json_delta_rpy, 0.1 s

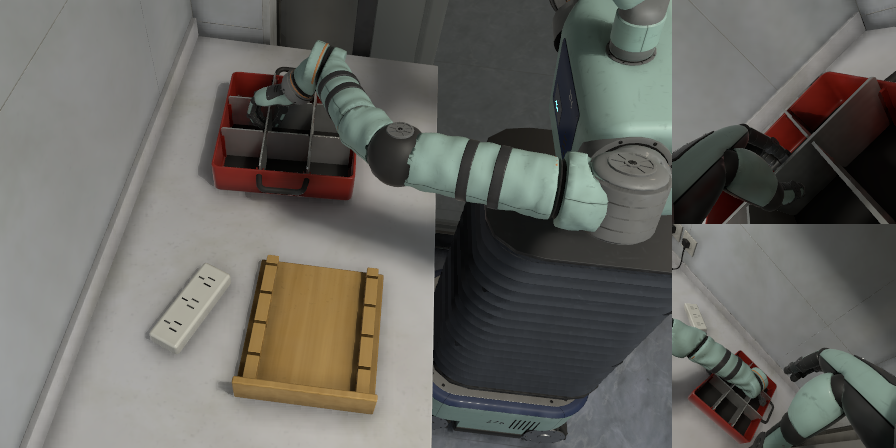R 349 -66 483, 0 0 -100, 100 0 0, 81, tips 13 -10 103, 18 89 104, 3 90 105. L 625 -102 63, 5 -4 -100, -100 -4 -5, 13, tips 13 -26 105, 21 -52 105, 6 -52 106. Base. Camera 462 786 964, 0 -59 -81, -99 -10 7

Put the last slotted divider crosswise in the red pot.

{"left": {"position": {"x": 0.1, "y": -0.2, "z": 2.5}, "grip": 0.19, "thumb": {"thumb_x": -0.6, "thumb_y": 1.5, "thumb_z": 0.0}, "index": {"index_x": -1.0, "index_y": -1.9, "index_z": -0.1}, "middle": {"middle_x": 0.4, "middle_y": -2.1, "middle_z": 0.0}}}
